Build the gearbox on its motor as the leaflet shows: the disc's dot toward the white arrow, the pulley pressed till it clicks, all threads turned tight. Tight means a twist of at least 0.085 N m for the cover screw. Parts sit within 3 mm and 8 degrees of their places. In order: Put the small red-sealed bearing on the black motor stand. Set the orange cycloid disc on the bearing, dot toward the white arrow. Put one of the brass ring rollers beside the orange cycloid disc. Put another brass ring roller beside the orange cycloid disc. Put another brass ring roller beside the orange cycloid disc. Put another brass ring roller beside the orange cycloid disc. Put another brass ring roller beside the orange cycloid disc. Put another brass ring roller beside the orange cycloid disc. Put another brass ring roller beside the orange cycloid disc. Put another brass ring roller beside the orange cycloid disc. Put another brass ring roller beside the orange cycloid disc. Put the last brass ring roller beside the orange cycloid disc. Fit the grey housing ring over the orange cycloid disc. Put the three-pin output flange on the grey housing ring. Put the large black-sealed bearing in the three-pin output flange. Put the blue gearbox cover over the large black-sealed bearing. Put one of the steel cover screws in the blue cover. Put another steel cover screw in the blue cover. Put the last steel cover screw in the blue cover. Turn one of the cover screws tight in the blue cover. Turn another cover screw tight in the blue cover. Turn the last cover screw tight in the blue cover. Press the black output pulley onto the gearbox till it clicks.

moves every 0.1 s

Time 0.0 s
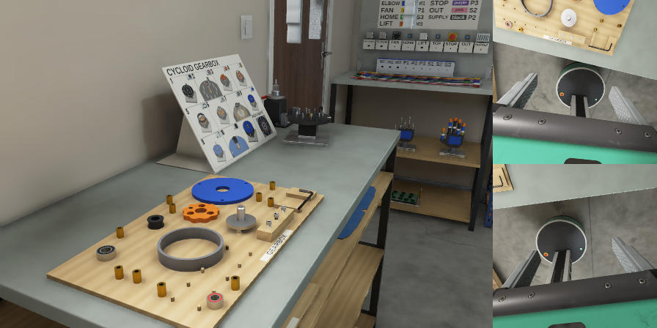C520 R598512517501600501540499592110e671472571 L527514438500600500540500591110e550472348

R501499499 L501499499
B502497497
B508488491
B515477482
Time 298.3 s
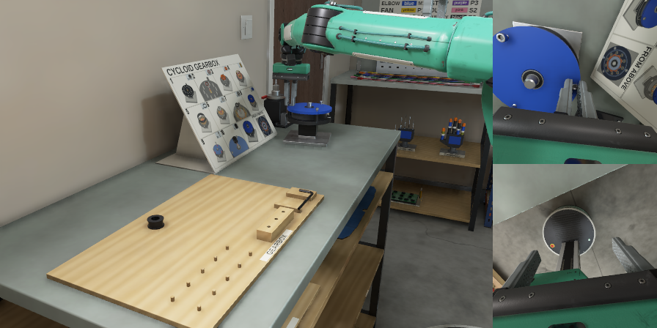C520 R627512557500600500563500578110e699459614 L537574599499600500409500542009e547512506

L501499498500559500500
L501499498500558499500
L501499498499559499500
L501500498499560500500
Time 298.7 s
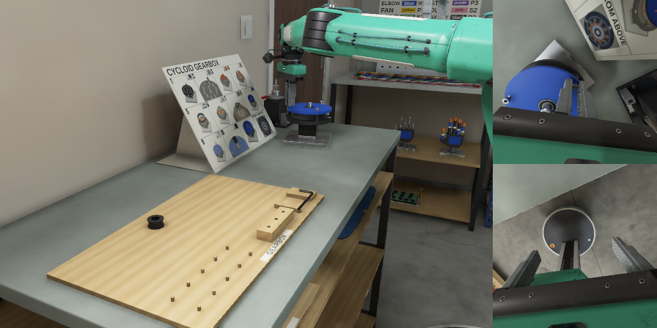C520 R627512557500600500563500578110e699459614 L537574599500600500474500597009e547514506

L501500498500559500500
L501500498500558499500
L501500498499560499500
L501500498499560500500
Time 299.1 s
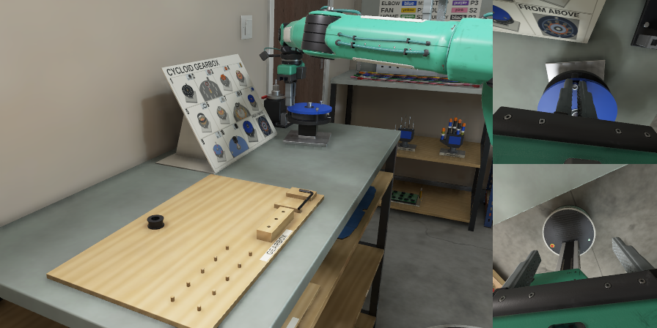C520 R627512557500600500563500578110e699459614 L537574599500600500559500581009e547515506

L501500498500558500500
L501500498500554500500
L501500498500535500500
hold
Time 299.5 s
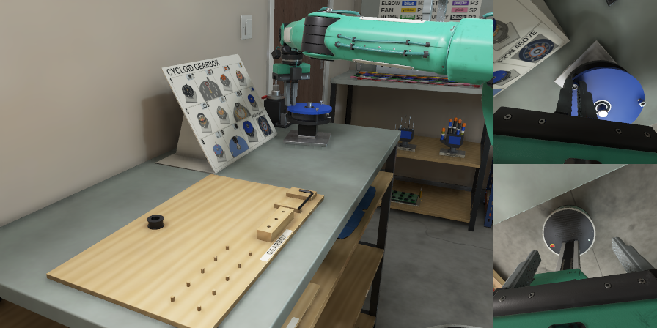C520 R627512557500600500563500578110e699459614 L537574599499600500595500530009e547516505

hold
hold
L501499498500475500510
L501499498500451500507
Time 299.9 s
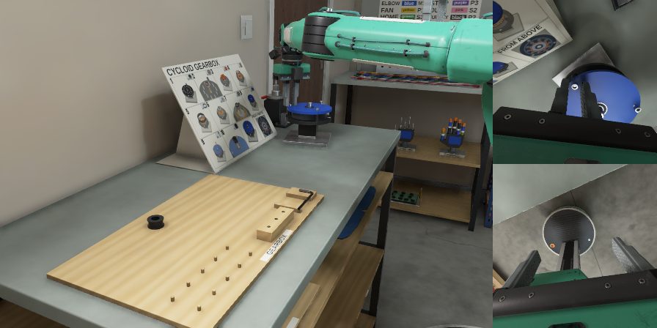C520 R627512557500600500563500578110e699459614 L538574599499600500585500552018e547515505

L501499499500441500500
L500498499501440500500e503496503
L500498498501441500500
L500498497501441500500
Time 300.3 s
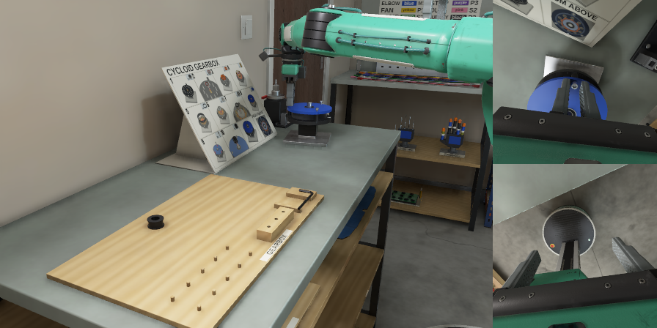C520 R627512557500600500563500578110e699459615 L538574599500600500513500599016e547514506

L500499498500441500500
L500499499500441500500
L501499499501441500500
L500499498501442500500
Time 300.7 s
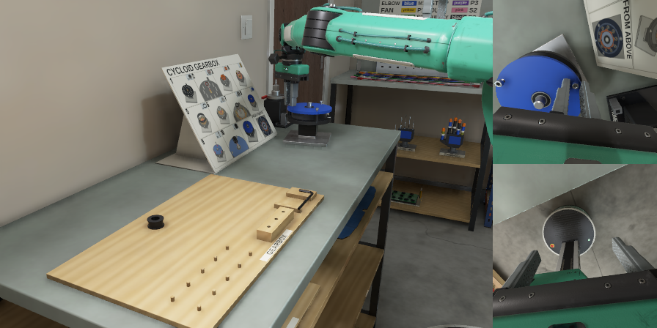C520 R627512557500600500563500578110e699459615 L538574599500600500432500573016e547513506

L500498498501441500500
L500498498500441500500
L500499498500441500500
L501499499501441501500
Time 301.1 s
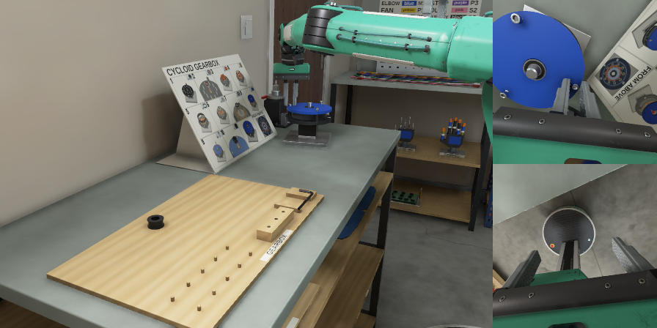C520 R627512557500600500563500578110e699459615 L538574599500600500400500493016e548512506

L500499498501441501500
L500498498500442500500
L500499498500442500500e505495504
L501499499500441500500
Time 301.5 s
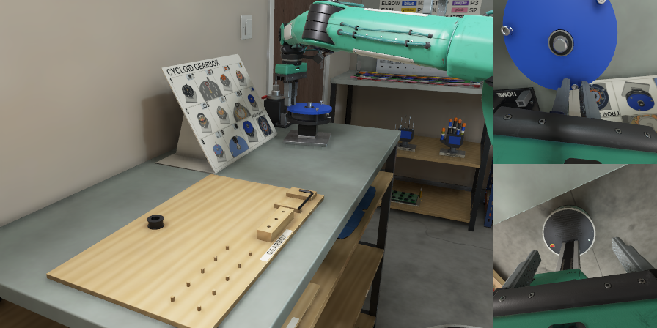C520 R627512557500600500563500578110e699459615 L538574599500600500441500419016e548510506

L501499498501441500500
L500498498501440500500
L500498498500441500500
L500499498500441500500
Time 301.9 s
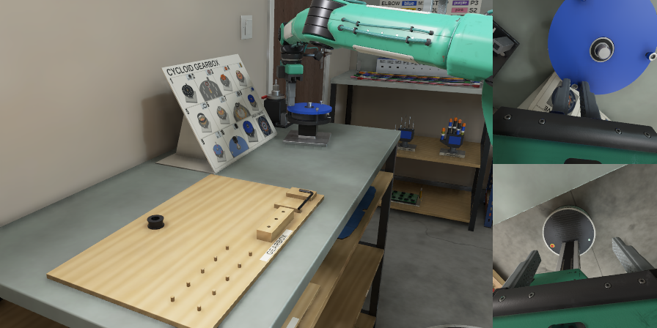C520 R627512557500600500563500578110e699459614 L538574599500600500526500403016e548508506

L501500498500441500500
L501499498500442500500
L500499499500441500500
L500498499501445501500
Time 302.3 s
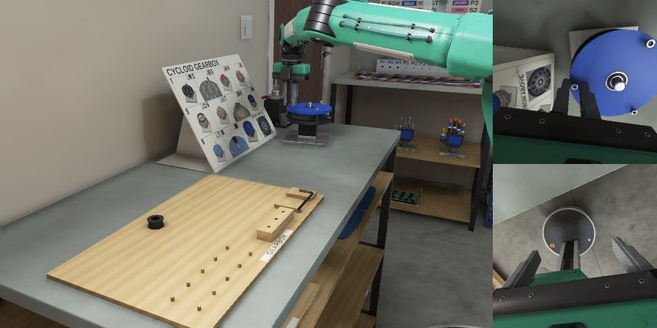C520 R627512557500600500563500578110e699459615 L538574599500600500591500459016e549507507

L501498498501465500500
L501499498500493500484
L500500498500523500500
L501499498500547500500
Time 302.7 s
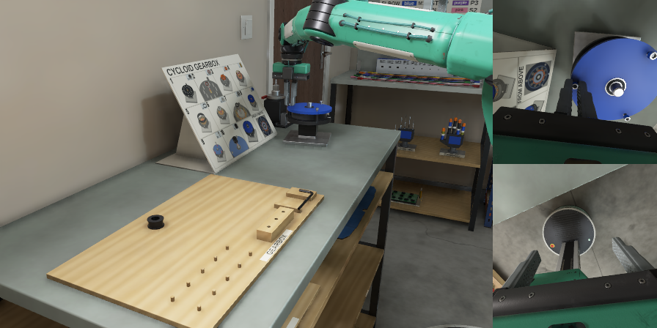C520 R627512557500600500563500578110e699459614 L537574599500600500589500455009e549507506

L501500498499557500500
L501500498499560500500
L501500498500560500500
L501500498500560500500
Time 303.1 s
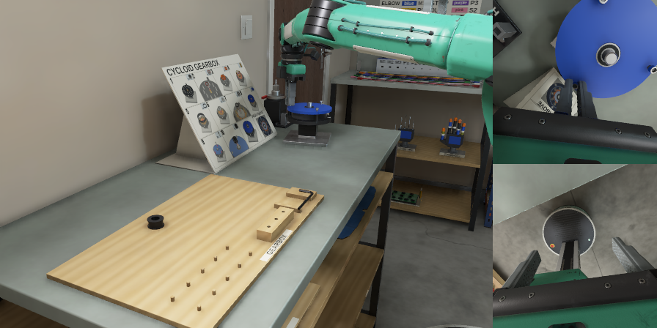C520 R627512557500600500563500578110e699459615 L537574599499600500522500402009e548509506

L501500498500560499500
L501500498499560499500
L501500498500559500500
L501500498500559500500
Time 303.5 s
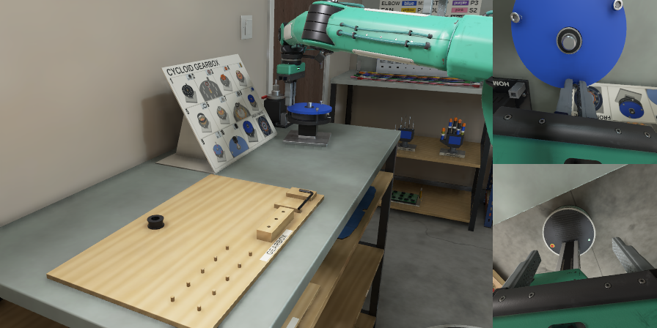C520 R627512557500600500563500578110e699459614 L537574599500600500438500422009e548511506

L501500498500559500500
L501500498499560500500
L501500498499558500500
L501500498500559500500
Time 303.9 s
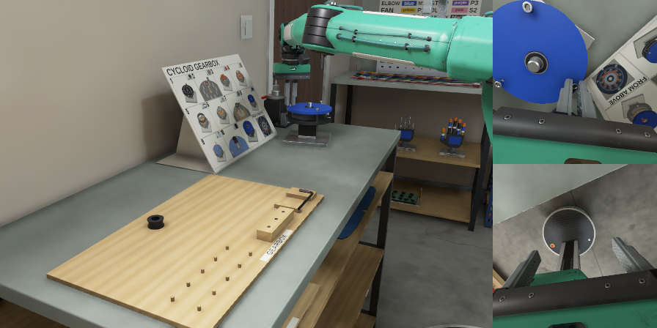C520 R627512557500600500563500578110e699459615 L537574599499600500400499498009e548512506

L501500498500559499500
L501500498500560499500
L501500498500559500500
L501500498500559500500
